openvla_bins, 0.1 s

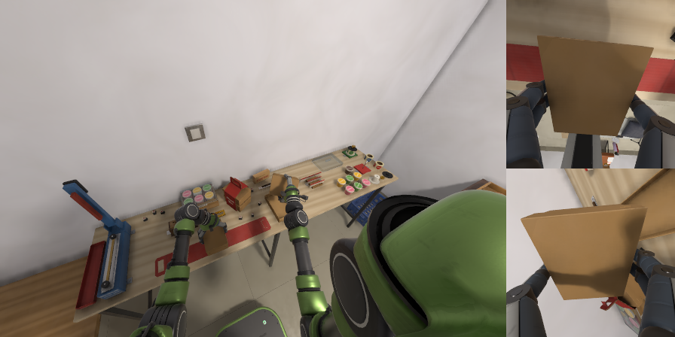R 163 99 893, -10 -19 98, -16 97 17, 103, tips 0 -61 146, 12 60 147, -12 59 146. L -196 336 851, 3 77 64, 92 -27 28, 103, tips 0 60 146, 12 -60 147, -12 -60 147. Base. Camera 1762, 0 -71 -70

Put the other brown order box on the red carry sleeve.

119 128 123 133 122 117 179 128 128 128 128 128 128 128 128 128 128 131 131 128 128 128 179 128 128 128 128 128 128 128 128 128 128 128 128
